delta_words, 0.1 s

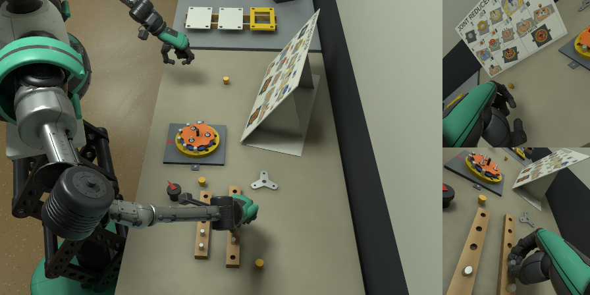R 33 1010 705, 1 100 2, 41 -2 91, 5, tips 15 36 125, 24 57 126, 6 56 126, -10 40 66, -21 39 59. L -144 951 1316, 1 100 0, -100 1 4, 11, tips 17 -28 106, 17 -66 108, 6 -44 74, -10 -40 66, -21 -39 59. Base. Camera 1051, 0 72 70, 100 0 0

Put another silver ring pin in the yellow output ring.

R right 0 close 5t501509497i499493498m500498498r500501498l500501498 L right 0t501500500i500500500m500500499r500500500l500500500 B500500500
